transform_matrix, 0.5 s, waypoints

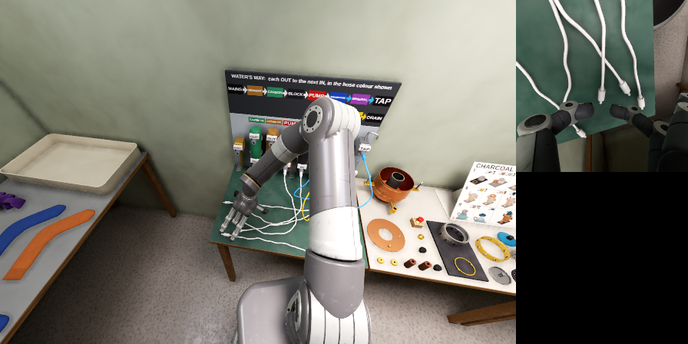R 528 149 832, 3 20 -98, -77 63 11, 24, tips 0 -25 158, 30 125 157, 0 22 160, -30 122 159. Base. Head -8 48. Camera 17 145 1712, 66 -9 -74, -14 -99 0
matrix: -0.638 -0.770 0.028 0.528 -0.751 0.629 0.201 0.149 -0.172 0.107 -0.979 0.832; gripper: 0.024; thumb: 0.000 -0.025 0.158; index: 0.030 0.125 0.157; middle: 0.000 0.022 0.160; ring: -0.030 0.122 0.159
base: 0.000 0.000 0.000
head: -0.141 0.838

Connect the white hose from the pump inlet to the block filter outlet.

matrix: -0.661 -0.750 0.034 0.524 -0.730 0.653 0.200 0.148 -0.172 0.108 -0.979 0.780; index: 0.030 0.124 0.157; middle: 0.000 0.023 0.160; ring: -0.030 0.126 0.156
